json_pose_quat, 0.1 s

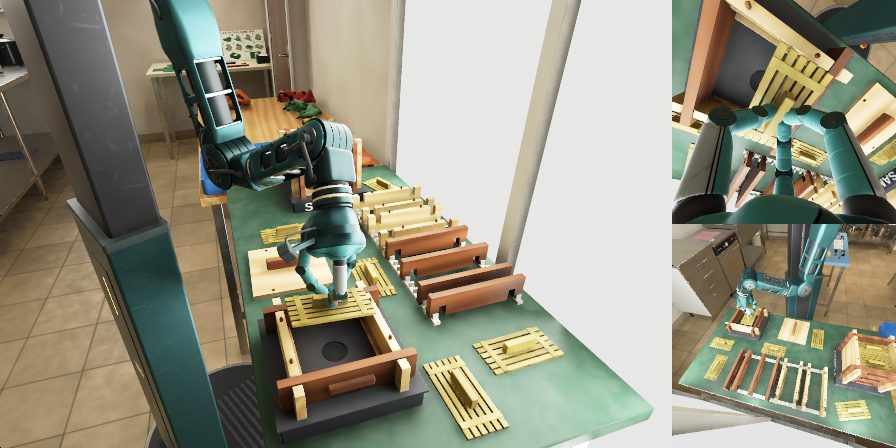R 71 -379 132, -7 6 -100, 45 89 2, 6, tips 0 -19 150, 6 4 147, -6 4 147. Base. Camera -263 -769 562, 58 64 -50, 73 -68 -2
{"arm": {"position": [0.071, -0.379, 0.132], "rotation": [0.043, -0.228, -0.972, -0.020], "gripper": 0.006, "thumb": [0.000, -0.019, 0.150], "index": [0.006, 0.004, 0.147], "middle": [-0.006, 0.004, 0.147]}, "base": [0.000, 0.000, 0.000]}

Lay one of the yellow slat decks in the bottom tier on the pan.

{"arm": {"position": [0.070, -0.378, 0.120], "rotation": [0.042, -0.232, -0.971, -0.024], "gripper": 0.000, "thumb": [0.000, 0.008, 0.132], "index": [-0.007, -0.004, 0.137], "middle": [0.007, -0.004, 0.137]}}
